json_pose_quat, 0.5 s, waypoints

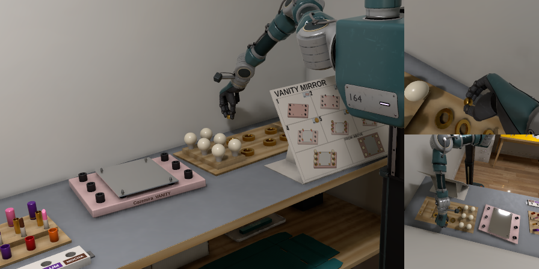R -118 -783 106, 0 0 -100, -12 -99 0, 14, tips 15 29 125, 23 59 125, 6 59 126, -10 41 58, -21 40 53. Base. Camera 1014 718 677, -53 -79 -32, -82 57 -7
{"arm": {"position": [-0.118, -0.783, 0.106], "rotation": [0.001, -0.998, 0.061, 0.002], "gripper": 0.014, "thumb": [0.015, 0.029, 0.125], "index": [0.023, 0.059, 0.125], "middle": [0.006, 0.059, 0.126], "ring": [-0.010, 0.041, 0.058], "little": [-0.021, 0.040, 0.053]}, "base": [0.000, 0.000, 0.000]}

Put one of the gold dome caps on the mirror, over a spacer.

{"arm": {"position": [0.032, -0.780, 0.113], "rotation": [0.000, -1.000, -0.025, -0.001], "gripper": 0.000, "thumb": [0.016, 0.042, 0.122], "index": [0.023, 0.055, 0.124], "middle": [0.006, 0.051, 0.123], "ring": [-0.011, 0.042, 0.056], "little": [-0.021, 0.041, 0.052]}}
